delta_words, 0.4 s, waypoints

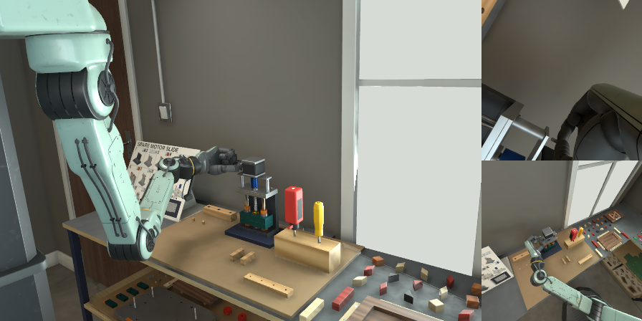R -14 378 1364, 99 7 -8, 9 -12 99, 0, tips 22 46 129, 25 62 131, 8 54 78, -13 50 69. Base. Camera 641, -1 26 97, 100 6 0

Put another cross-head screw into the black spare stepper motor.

R down 8 near 2 open 1t501503499i501495496m500500500r500500501
